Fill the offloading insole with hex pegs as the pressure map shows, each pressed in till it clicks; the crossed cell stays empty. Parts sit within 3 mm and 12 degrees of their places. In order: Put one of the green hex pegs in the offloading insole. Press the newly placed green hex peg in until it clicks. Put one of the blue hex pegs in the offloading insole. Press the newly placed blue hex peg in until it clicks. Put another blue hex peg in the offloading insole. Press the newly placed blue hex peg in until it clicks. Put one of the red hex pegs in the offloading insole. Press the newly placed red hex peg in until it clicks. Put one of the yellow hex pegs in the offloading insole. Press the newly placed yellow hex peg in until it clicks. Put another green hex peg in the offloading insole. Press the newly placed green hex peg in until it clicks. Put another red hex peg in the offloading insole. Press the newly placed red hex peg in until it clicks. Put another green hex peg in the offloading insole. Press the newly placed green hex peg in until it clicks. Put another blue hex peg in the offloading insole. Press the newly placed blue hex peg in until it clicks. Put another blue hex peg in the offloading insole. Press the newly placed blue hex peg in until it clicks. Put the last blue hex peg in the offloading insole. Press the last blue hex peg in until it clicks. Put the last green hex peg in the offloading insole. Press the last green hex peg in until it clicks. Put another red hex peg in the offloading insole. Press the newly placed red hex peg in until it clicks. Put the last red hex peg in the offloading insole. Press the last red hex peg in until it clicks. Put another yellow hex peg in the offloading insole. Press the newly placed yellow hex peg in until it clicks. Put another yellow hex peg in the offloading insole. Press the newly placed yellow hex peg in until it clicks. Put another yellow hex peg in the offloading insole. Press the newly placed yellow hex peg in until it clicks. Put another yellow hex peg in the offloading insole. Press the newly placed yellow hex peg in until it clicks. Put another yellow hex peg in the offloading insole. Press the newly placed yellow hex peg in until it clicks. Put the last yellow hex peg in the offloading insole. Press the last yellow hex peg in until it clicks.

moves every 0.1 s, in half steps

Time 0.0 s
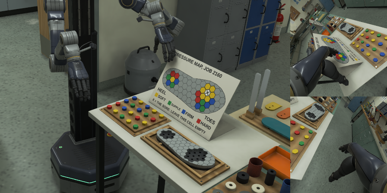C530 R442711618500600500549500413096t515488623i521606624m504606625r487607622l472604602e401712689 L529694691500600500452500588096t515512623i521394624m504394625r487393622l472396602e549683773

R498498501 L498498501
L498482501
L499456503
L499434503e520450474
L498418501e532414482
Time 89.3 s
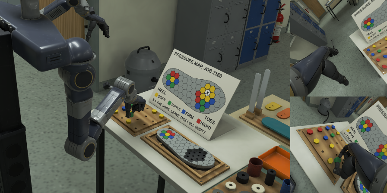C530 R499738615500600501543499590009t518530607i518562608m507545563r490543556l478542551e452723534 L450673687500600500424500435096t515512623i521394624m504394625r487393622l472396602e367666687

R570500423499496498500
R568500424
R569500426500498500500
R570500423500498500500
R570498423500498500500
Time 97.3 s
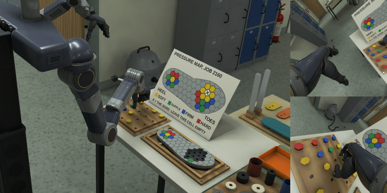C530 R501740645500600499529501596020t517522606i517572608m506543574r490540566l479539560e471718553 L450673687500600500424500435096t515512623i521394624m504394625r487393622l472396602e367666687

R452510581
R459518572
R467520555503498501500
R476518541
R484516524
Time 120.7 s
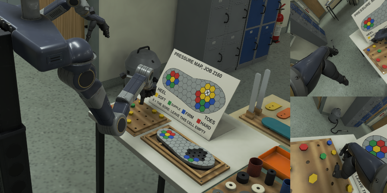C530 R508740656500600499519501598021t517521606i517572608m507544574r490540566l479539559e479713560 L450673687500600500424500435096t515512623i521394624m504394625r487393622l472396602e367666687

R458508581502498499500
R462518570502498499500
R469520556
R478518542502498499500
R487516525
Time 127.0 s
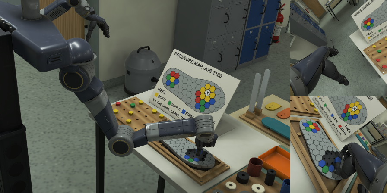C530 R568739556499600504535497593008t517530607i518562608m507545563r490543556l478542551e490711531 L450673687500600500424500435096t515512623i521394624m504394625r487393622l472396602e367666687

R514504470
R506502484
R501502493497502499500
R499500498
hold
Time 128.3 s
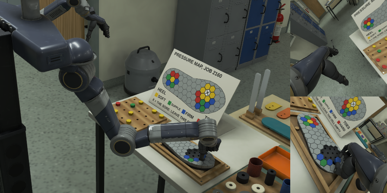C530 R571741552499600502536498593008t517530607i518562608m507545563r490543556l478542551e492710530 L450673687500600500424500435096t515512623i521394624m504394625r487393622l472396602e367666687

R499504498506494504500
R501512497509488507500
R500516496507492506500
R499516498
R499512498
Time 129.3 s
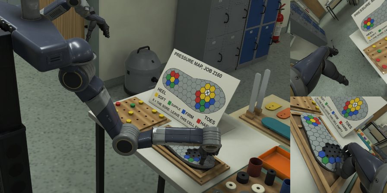C530 R571745552496600507531495595008t517530607i518562608m507545563r490543556l478542551e494709529 L450673687500600500424500435096t515512623i521394624m504394625r487393622l472396602e367666687

R497500499t500502499i501496499
Rt500499500i500501500
R497498499t500497500i500502500
R497490497497500499500t499496500i499504500
R497482493495500498500t499495500i499505500
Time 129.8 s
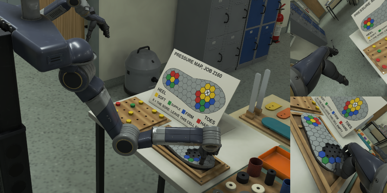C530 R571744552496600506531495595012t517527607i518565609m507545563r490543556l478542551e494709529 L450673687500600500424500435096t515512623i521394624m504394625r487393622l472396602e367666687

R494486481493500494500t500494500i499508499m500499505r500498504l500499504
R490494472493500494500m500499506l500499503
R490504476494500496500m500500506r500498507l501498506
R496510486495500498500i500501500m500500506r500499504l500500503
R498518494497500499500m500500505r500500504l500500503
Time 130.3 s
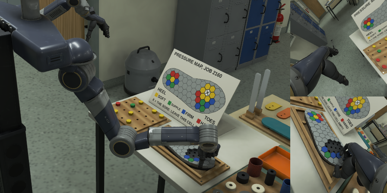C530 R569744546499600500531500595021t517522607i517572607m507544570r490541562l478540557e492710528 L450673687500600500424500435096t515512623i521394624m504394625r487393622l472396602e367666687

R497524499r500500502l500500502
R497528499i500500501r500500502
R497530497m500500501r500500502
R496526495i500500503l501500501
R496520495i499501504r500499501
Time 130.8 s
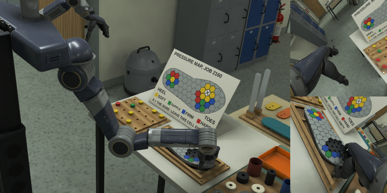C530 R570746547501600501531499595021t517521607i517571605m507544574r490541566l479540559e491710528 L450673687500600500424500435096t515512623i521394624m504394625r487393622l472396602e367666687

Ri499501505
hold
R496516495i499502506l500499500
R496498495
R495480498i499503506
R490476508
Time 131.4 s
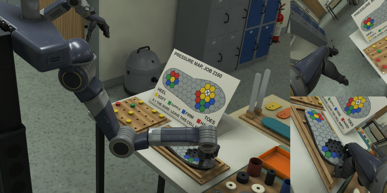C530 R569744547500600500532500595022t517521607i516573611m507544574r490540566l479539559e491710528 L450674687500600500424500435096t515512623i521394624m504394625r487393622l472396602e367666687

R483478522i500500499
R468482542i501498497
R458482559
R450490573i500499498
R445498582
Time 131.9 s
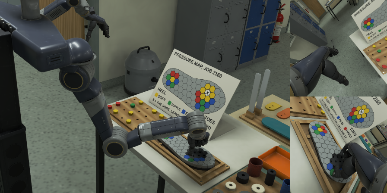C530 R559740562500600500531500595021t517521607i517572608m507544574r490540566l479539559e484715533 L450673687500600500424500435096t515512623i521394624m504394625r487393622l472396602e367666687

R444500584
R442498583
R442498583
R442500583
R442500585
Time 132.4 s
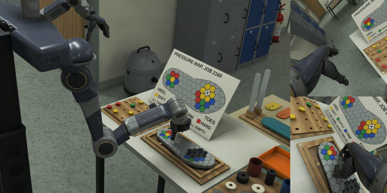C530 R543740586500600500531501595021t517522607i517572608m507544574r490540566l479539559e473719538 L450673687500600500424500435096t515512623i521394624m504394625r487393622l472396602e367666687

R444500584
R443500582502498499500
R442500583
R443498582e496500506
R443498582500500500500
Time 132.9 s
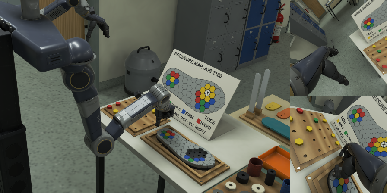C530 R527740610500600500531500595021t517522607i517572608m507544574r490540566l479539559e468721540 L450673687500600500424500435096t515512623i521394624m504394625r487393622l472396602e367666687

R443500582
R442500583
R444498584
R444498584
R443500582
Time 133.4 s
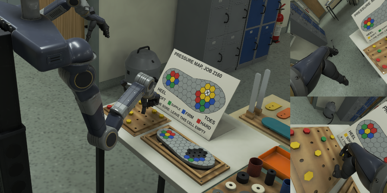C530 R512740635500600499531501595021t517522607i517572608m507544574r490540566l479539559e471719546 L450673687500600500424500435096t515512623i521394624m504394625r487393622l472396602e367666687

R443500580
R449508574
R454518567
R463520552
R472518538
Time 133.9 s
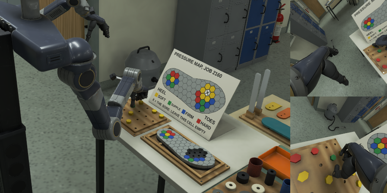C530 R499744653500600499531501595021t517522607i517572608m507544574r490540566l479539559e474716556 L450673687500600500424500435096t515512623i521394624m504394625r487393622l472396602e367666687

R481516523
R489514511
R497508503
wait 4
R500498496
hold
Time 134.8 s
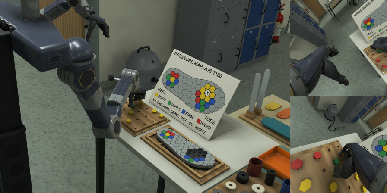C530 R497747656500600500531500595021t517522607i517572608m507544574r490540566l479539559e474716558 L450673687500600500424500435096t515512623i521394624m504394625r487393622l472396602e367666687

R500498496
hold
hold
R501510497500502500500t500504500i500496500
R501518497500504500500t501505500i501495500
R500512496i501495500
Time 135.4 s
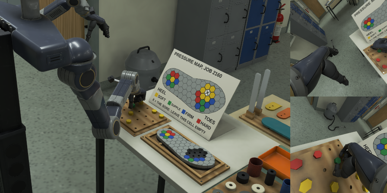C530 R498749656500600500532501595015t517525607i517568608m507544574r490540566l479539559e473716557 L450673687500600500424500435096t515512623i521394624m504394625r487393622l472396602e367666687

Rt500503500i500495500
Ri500495500
R499498498t500502500i501495500
Rt500503500i500495500
Rt500504500i500495500
Rt500503498i500497498m500500499
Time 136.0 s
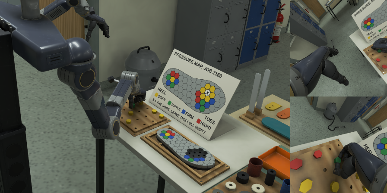C530 R498749656500600500532500595009t517528607i518561609m507544574r490540566l479539559e473716557 L450673687500600500424500435096t515512623i521394624m504394625r487393622l472396602e367666687

Rt501507496i502493495m500500497r500500497l500501498
Rt501511494i502489493l501500497
Rt501510495m500500497r500500497l501501497
Rt501511495i503487494m500500497r500500497l501501498
Rm500500497r500500497l500500498
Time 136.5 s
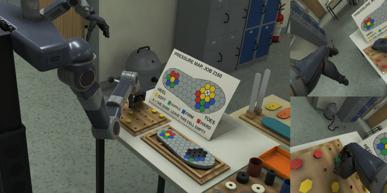C530 R498749656500600500532500595008t518530607i518562608m507544570r490540562l479540556e473716557 L450673687500600500424500435096t515512623i521394624m504394625r487393622l472396602e367666687

R499498498i502487493m500500497r500500497l500500498
R499490498
R499480498m500500497r500501497l500501498
R499468498
R500464496t500512493m500500497l500501498
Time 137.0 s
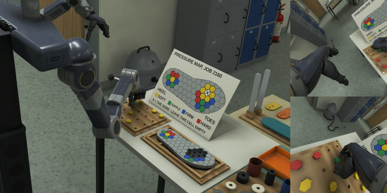C530 R498745656500600500532500595008t519529608i518561608m507544565r490540558l479541553e474716558 L450673687500600500424500435096t515512623i521394624m504394625r487393622l472396602e367666687

R507470486r499501499
R517476473
R526480454m500501499r500501499l500501499
R539482438
R546488424500502500500
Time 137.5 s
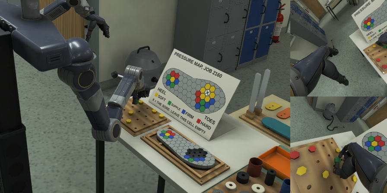C530 R504738647500600500532500595008t519530607i518562608m507545563r490541557l478542551e473717554 L450673687500600500424500435096t515512623i521394624m504394625r487393622l472396602e367666687

R551496416t499512493r499502499
R554500412502500499500
R554500412
R554500412
R555500414500502500500
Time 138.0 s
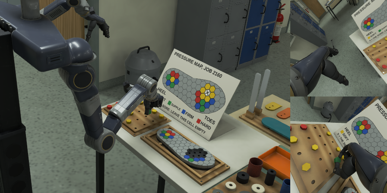C530 R519738623500600501533499594009t518530607i518562608m507545563r489543556l478542551e468720543 L450673687500600500424500435096t515512623i521394624m504394625r487393622l472396602e367666687

R555498414
R554498412
R554500412
R553500415500502500500
R555500414
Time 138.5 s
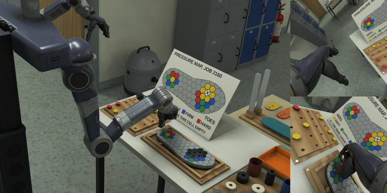C530 R534738599501600502534498594009t518530607i518562608m507545563r489543556l478542551e467721539 L450673687500600500424500435096t515512623i521394624m504394625r487393622l472396602e367666687

R554498412
R554498412e528492484
R555500414
R555500414500502500500
R553500415
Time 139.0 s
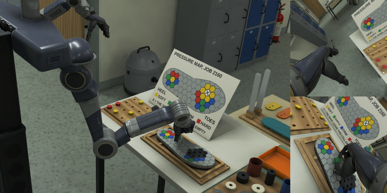C530 R549738575501600502535498594009t518530607i518562608m507545563r489543556l478542551e475719535 L450673687500600500424500435096t515512623i521394624m504394625r487393622l472396602e367666687

R547502422
R542504430
R534506442
R525506457
R514504472
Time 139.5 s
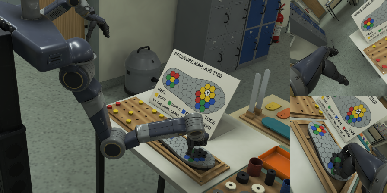C530 R560740558500600502535498594009t518530607i518562608m507545563r489543556l478542551e483715532 L450673687500600500424500435096t515512623i521394624m504394625r487393622l472396602e367666687

R506502484
R502502495
R499500498501502497500
hold
R499498498500500500500
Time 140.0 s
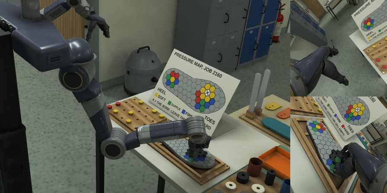C530 R562740556501600503536497593009t518530607i518562608m507545563r489543556l478542551e483715531 L450673687500600500424500435096t515512623i521394624m504394625r487393622l472396602e367666687

Rt498512493
hold
hold
hold
R496500502
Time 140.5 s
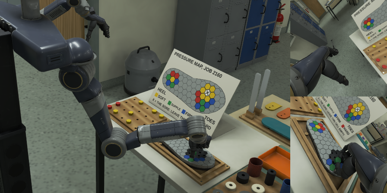C530 R562740556501600502536497593008t516530607i518562609m507545563r489543556l478542551e484715531 L450673687500600500424500435096t515512623i521394624m504394625r487393622l472396602e367666687

hold
hold
hold
R499506498501504502500
R499514498502508506500
